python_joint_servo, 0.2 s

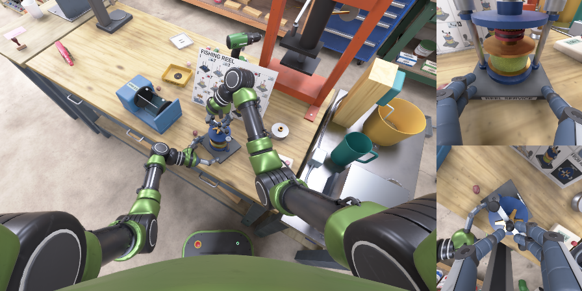R joints -16 23 89 39 -104 107, 563 -18 1095, 2 -4 -100, 19 -98 4, 14, tips 0 -15 146, 12 17 147, -12 14 146. L joints 1 5 66 66 -88 -6, 527 32 934, 56 -70 -45, -80 -60 -7, 109, tips 0 64 145, 12 -63 147, -12 -63 146. Torso joints 816. Base. Camera 94 -2 1802, 46 -1 -89, -2 -100 0
right.servo_j([-0.281, 0.397, 1.559, 0.676, -1.808, 1.875])
right.gripper.move(0.014)
right.move_thumb(0.000, -0.015, 0.146)
right.move_index(0.012, 0.017, 0.147)
right.move_middle(-0.012, 0.014, 0.146)
left.servo_j([0.024, 0.079, 1.156, 1.156, -1.541, -0.101])
left.gripper.move(0.109)
left.move_thumb(0.000, 0.064, 0.145)
left.move_index(0.012, -0.063, 0.147)
left.move_middle(-0.012, -0.063, 0.146)
torso.move(0.816)
base.move(0.000, 0.000, 0.000)

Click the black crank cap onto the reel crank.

right.servo_j([-0.241, 0.419, 1.550, 0.714, -1.844, 1.864])
right.gripper.move(0.022)
right.move_thumb(0.000, -0.021, 0.146)
right.move_index(0.012, 0.019, 0.147)
right.move_middle(-0.012, 0.018, 0.146)
left.servo_j([0.020, 0.083, 1.133, 1.136, -1.525, -0.104])
left.move_index(0.012, -0.063, 0.146)
torso.move(0.815)
